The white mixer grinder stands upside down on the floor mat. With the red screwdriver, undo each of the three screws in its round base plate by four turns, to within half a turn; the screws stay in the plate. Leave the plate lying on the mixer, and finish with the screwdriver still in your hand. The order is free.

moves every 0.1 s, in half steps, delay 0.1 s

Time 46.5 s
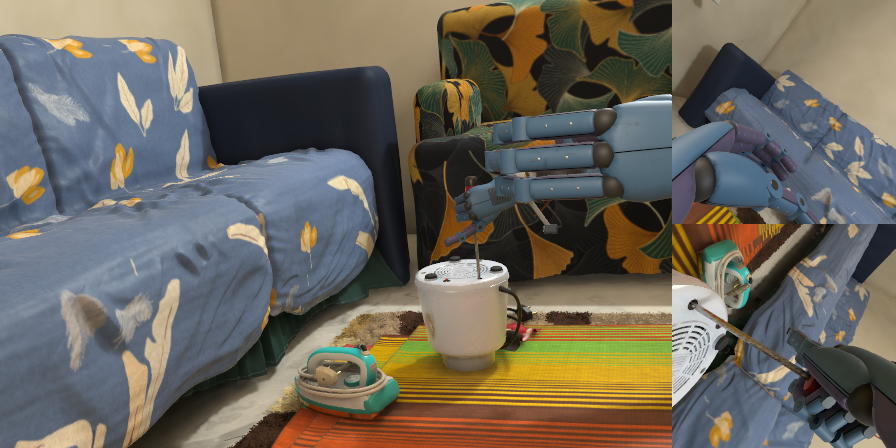C511 R552574616439529574423500437000t560616588i522536557m505535552r488534549e716539605 L536515389454508588589506546050t515491644i523426642m506426642r489425637e677523289

R480516483502444501500r500502498
R480516483502444504500
R482516482502444504500
R486518480502444504500
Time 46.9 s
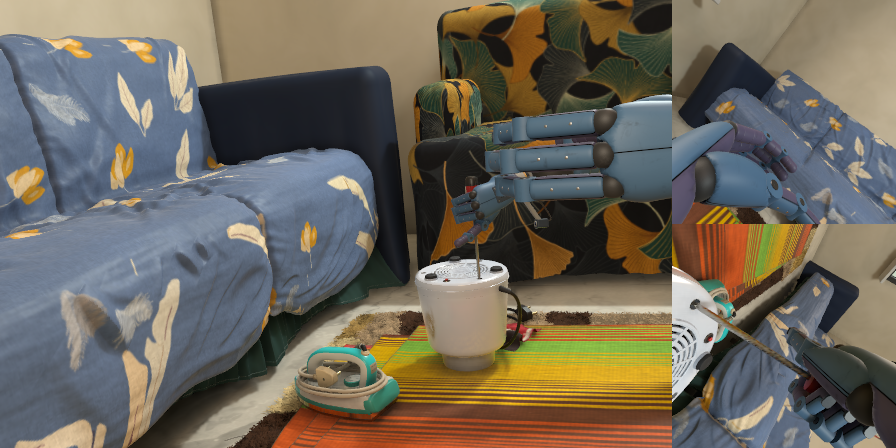C511 R547574612416529546452500412000t560616588i522536557m505535552r488534548e713524617 L536515389454508588589506546050t515491644i523426642m506426642r489425637e677523289

R485518477502444504500
R491518477502444504500
R493518478500444506500r500502498
R495518478500444506500
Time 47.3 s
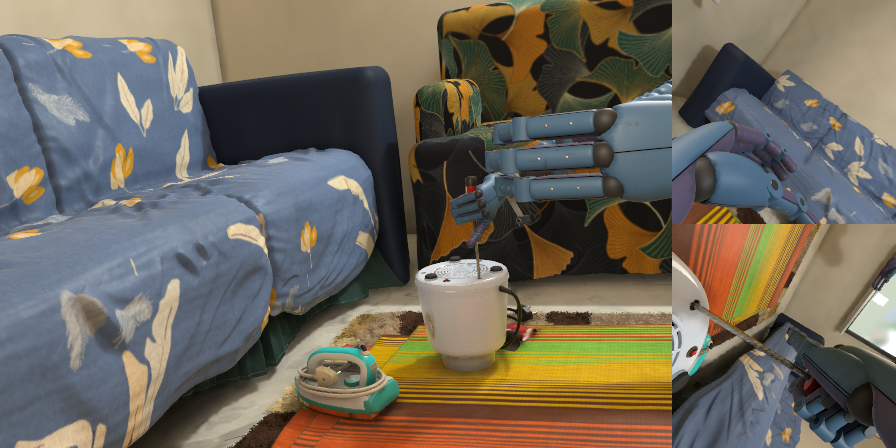C511 R544574606405530511488501401000t560616588i522536557m505535552r488534548e704518622 L536515389454508588589506546050t515491644i523426642m506426642r489425637e677523289

R498518477500444506500
R501518477499444504500
R501518480498448506500
R502518483498456506500
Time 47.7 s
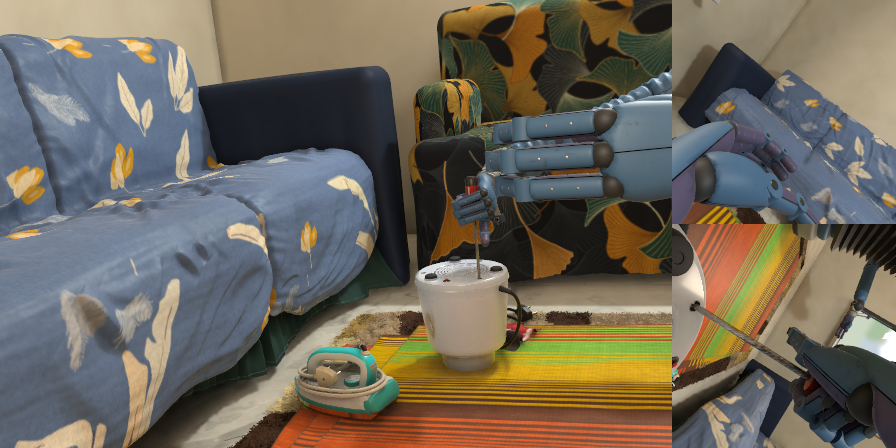C511 R544574599408530474527500404000t560616588i522536557m505535552r488534548e692519622 L536515389454508588589506546050t515491644i523426642m506426642r489425637e677523289

R502514486498466506500
R502498491498480506500
R498482499498496506500
R495478512499522504500
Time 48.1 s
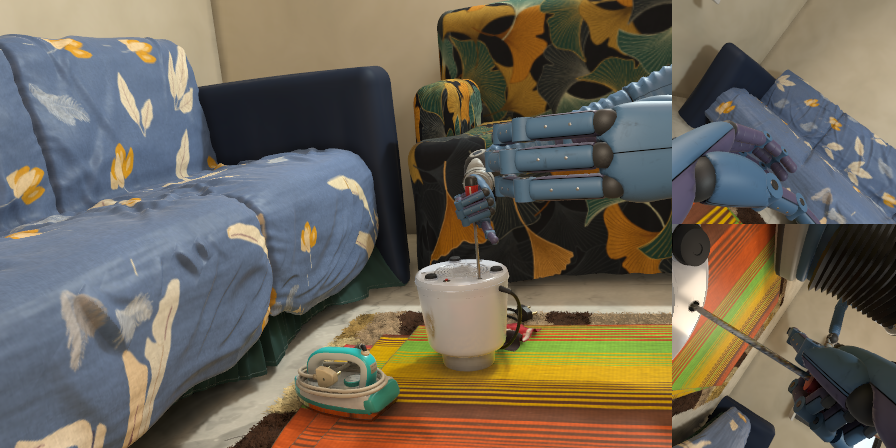C511 R546574595417530453550500413000t560616588i522536557m505535552r488534548e683520621 L536515389454508588589506546050t515491644i523426642m506426642r489425637e677523289

R495492522499548502500
R500506531499570502500
R500506537499584502500
R506504539499590502500
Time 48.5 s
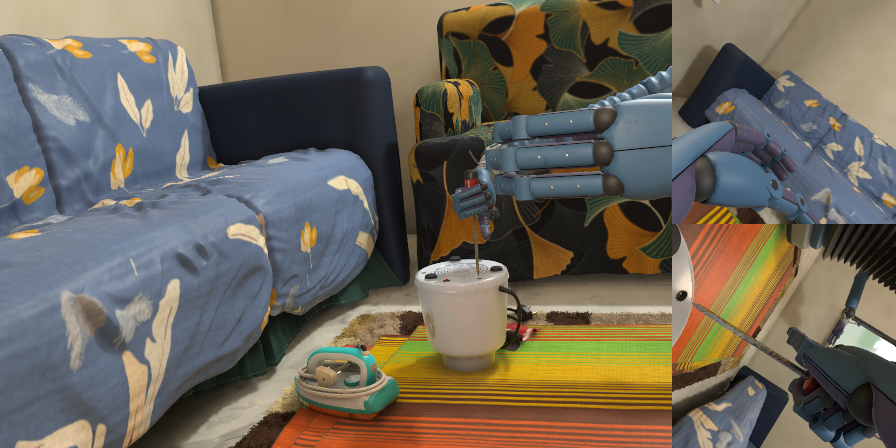C511 R544571599406528479522501403000t560616588i522536557m506535552r488534548e695518623 L536515389454508588589506546050t515491644i523426642m506426642r489425637e678523289

R513504537499590502500
R517506536500588500500 L497506500
R522506532500590500500
R526508528500592500500
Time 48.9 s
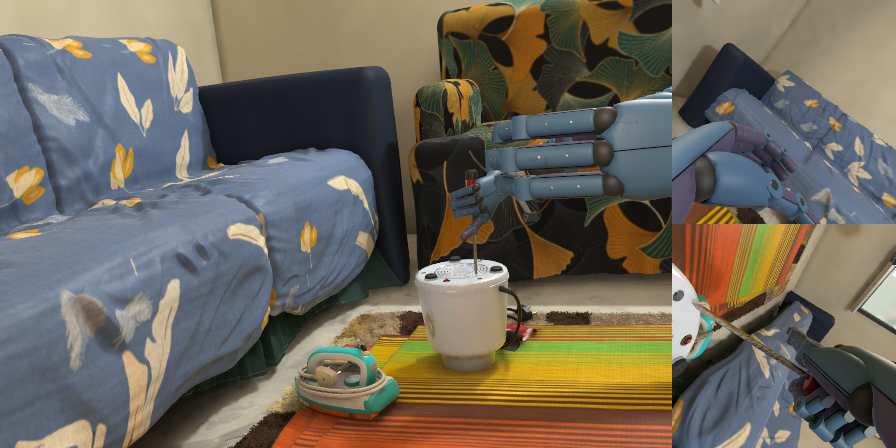C511 R546570610412528538461500408000t560616588i522536557m506535552r488534548e711520620 L536515389454508588589506546050t515491644i523426642m506426642r489425637e678523289

R533508523500592500500
R535506517501592498500e521618392
R538506511501594498500e494620381
R537506506502594501500e465618372
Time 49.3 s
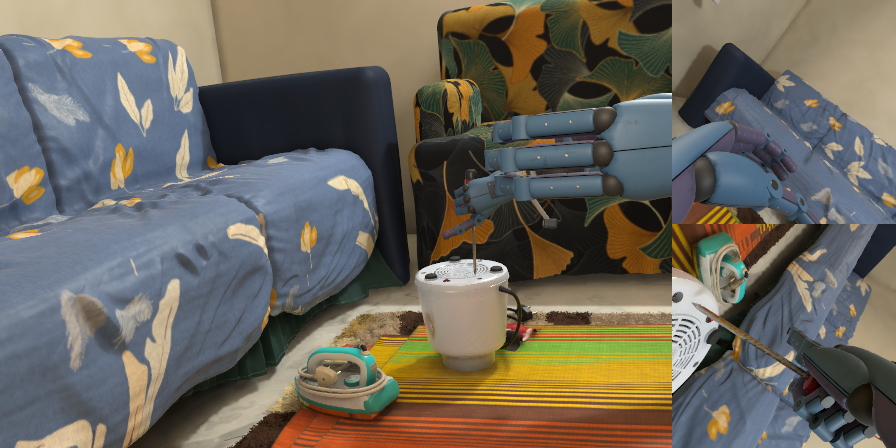C511 R554570617452528583414500449000t560616588i522536557m506535552r488534548e715544601 L536515389454508588589506546050t515491644i523426642m506426642r489425637e677523289

R537508500502592501500
R535508493501592498500
R533506486501596498500 L499504502
R533506480501600498500e375558382
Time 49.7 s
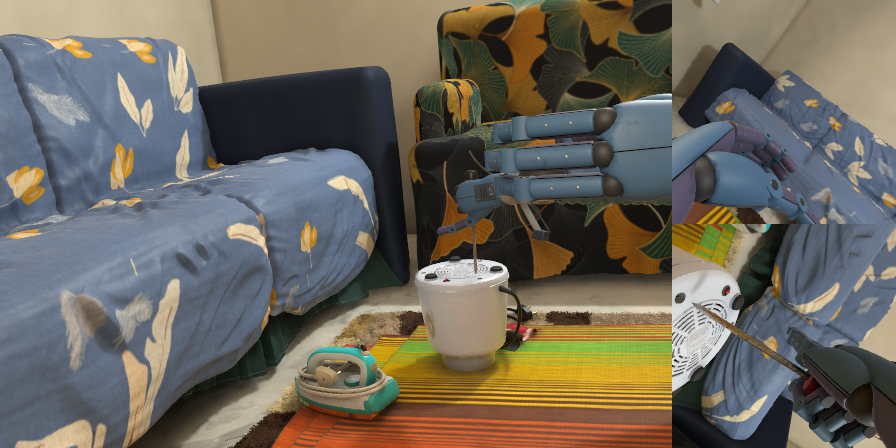C511 R565570618511528595401500512000t560616588i522536557m506535552r488534548e700567573 L536515389454508588589506546050t515491644i523426642m506426642r489425637e677523289

R528506474500606500500e356534395
R521504466500608500500e347514411
R511504465500594500500e367498437
R505506473498572499500
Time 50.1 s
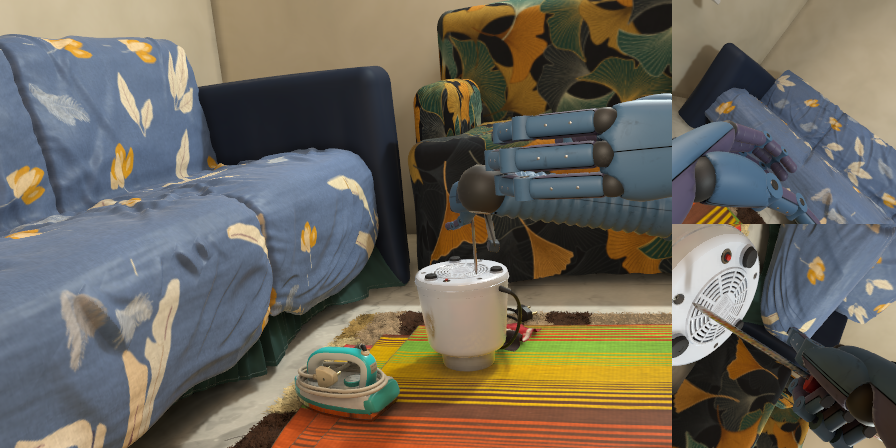C511 R575570612572528563434500575000t560616588i522536557m506535552r488534548e669576550 L536515389454508588589506546050t515491644i523426642m506426642r489425637e678523289

R500504484498542499500
hold
hold
R496504502
